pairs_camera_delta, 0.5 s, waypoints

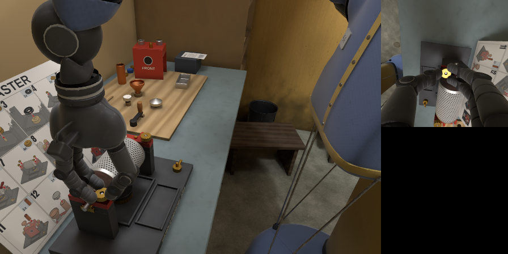R -154 108 460, -3 84 55, -98 -13 15, 9, tips 0 -16 176, 15 15 177, -15 17 177. Camera 1293, 3 -84 -55

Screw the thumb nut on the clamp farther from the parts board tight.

position x=-1 y=+0 z=-2 rotation rx=-1.7 ry=+39.8 rz=+26.2 grip=-9 thumb thumb_x=+0 thumb_y=+22 thumb_z=-10 index index_x=+0 index_y=-15 index_z=-6 middle middle_x=+0 middle_y=-16 middle_z=-6
